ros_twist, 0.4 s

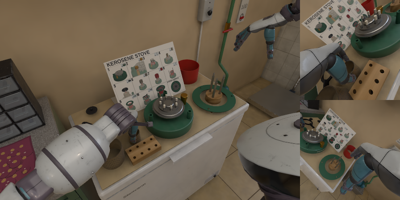R 595 -438 323, -1 0 -100, 94 34 -1, 119, tips 21 -14 152, 30 130 154, 6 130 155. L 650 157 66, 0 0 -100, -91 42 0, 30, tips 22 -23 153, 22 -93 154, 9 -54 89. Camera 143 308 720, 68 -33 -66, -48 -88 -5

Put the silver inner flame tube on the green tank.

right_twist: {linear: {x: 0.000, y: 0.000, z: 0.000}, angular: {x: 0.00, y: 0.00, z: 0.00}}
right_gripper: {position: 0.119}
right_thumb: {thumb_x: 0.000, thumb_y: 0.000, thumb_z: 0.000}
right_index: {index_x: 0.000, index_y: 0.000, index_z: 0.000}
right_middle: {middle_x: 0.000, middle_y: 0.000, middle_z: 0.000}
left_twist: {linear: {x: 0.004, y: -0.027, z: 0.098}, angular: {x: 0.00, y: 0.00, z: -0.05}}
left_gripper: {position: 0.016}
left_thumb: {thumb_x: 0.000, thumb_y: 0.000, thumb_z: 0.000}
left_index: {index_x: 0.000, index_y: 0.000, index_z: 0.000}
left_middle: {middle_x: 0.000, middle_y: 0.000, middle_z: -0.010}
